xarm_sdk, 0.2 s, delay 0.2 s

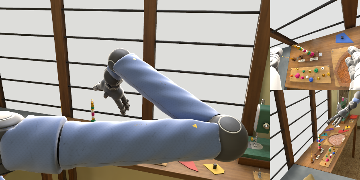R 696 -298 1054, 69 32 -66, -9 -86 -51, 152, tips 0 -92 177, 15 90 178, -15 90 178. Camera -345 -691 1493, 91 24 -33, 25 -97 1
arm.set_servo_cartesian([696.4, -298.4, 1053.6, -142.2, -34.0, -29.4])
arm.set_gripper_position(850)
arm.move_thumb(0.0, -91.8, 176.7)
arm.move_index(15.2, 90.2, 178.2)
arm.move_middle(-15.2, 90.2, 178.2)

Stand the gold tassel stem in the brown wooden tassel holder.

arm.set_servo_cartesian([696.7, -237.1, 1060.2, -145.5, -35.3, -18.3])
arm.move_thumb(0.0, -91.7, 176.7)
arm.move_index(15.2, 90.1, 178.2)
arm.move_middle(-15.2, 90.1, 178.2)
